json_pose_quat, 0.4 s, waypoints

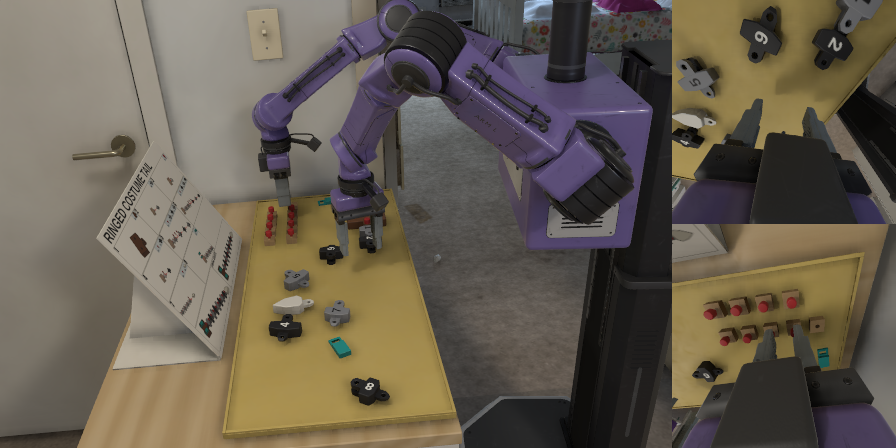R 611 -237 853, -1 0 -100, 17 -98 0, 27. L 418 -4 857, 0 0 -100, -93 -36 0, 59. Base. Camera 328 1081 1500, 11 -87 -48, -99 -8 -8
{"right": {"position": [0.611, -0.237, 0.853], "rotation": [0.001, 0.996, 0.087, -0.006], "gripper": 0.027}, "left": {"position": [0.418, -0.004, 0.857], "rotation": [0.000, -0.824, 0.566, 0.002], "gripper": 0.059}, "base": [0.000, 0.000, 0.000]}

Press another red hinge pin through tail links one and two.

{"right": {"position": [0.650, -0.249, 0.842], "rotation": [0.002, 1.000, -0.004, -0.001]}, "left": {"rotation": [-0.001, -0.826, 0.563, 0.002]}}
